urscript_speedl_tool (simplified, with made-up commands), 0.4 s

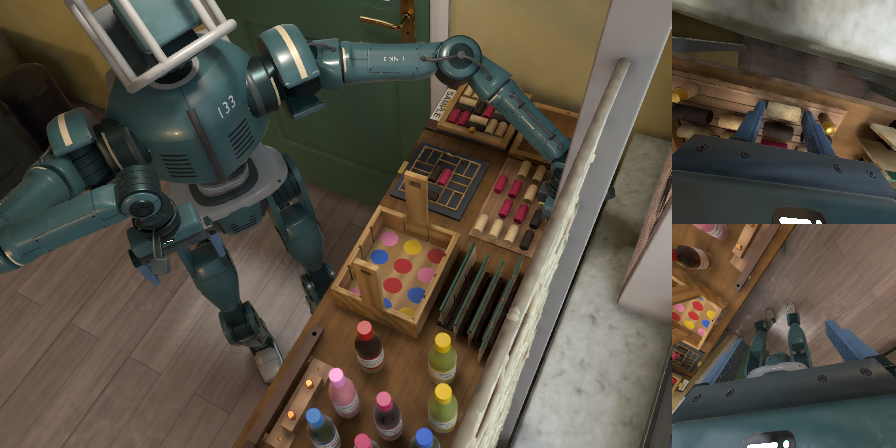R -375 869 526, 0 100 0, -91 0 -42, 110. L 334 1187 762, 0 100 2, -48 2 -88, 51. Base. Camera 1221, -11 82 55, 99 13 0

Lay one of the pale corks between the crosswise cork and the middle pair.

right: speedl(in_tool([0.000, 0.000, 0.000, 0.00, 0.00, 0.00]), a=5)
right: rq_move(0)
left: speedl(in_tool([0.000, 0.000, 0.007, 0.00, 0.00, 0.00]), a=5)
left: rq_move(162)
set_base([0.000, 0.000, 0.000])
